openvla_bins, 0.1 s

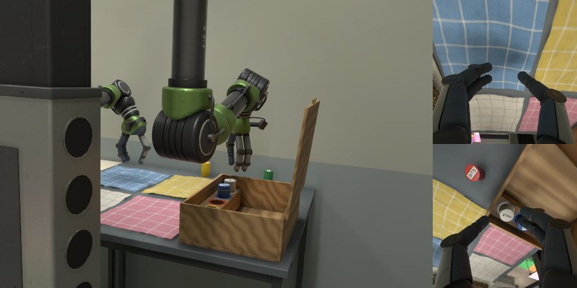R 57 55 1136, -5 98 18, 33 18 -93, 52, tips 0 -35 146, 12 34 147, -12 33 147. L -294 51 1388, -5 98 18, 93 11 -35, 44, tips 0 31 146, 12 -30 147, -12 -30 147. Base. Camera 1200, 5 -98 -18

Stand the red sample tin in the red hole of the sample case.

135 126 140 129 118 127 106 128 128 128 128 128 128 128 128 128 128 128 128 128 128 128 89 128 128 128 128 128 128 128 128 128 128 128 128
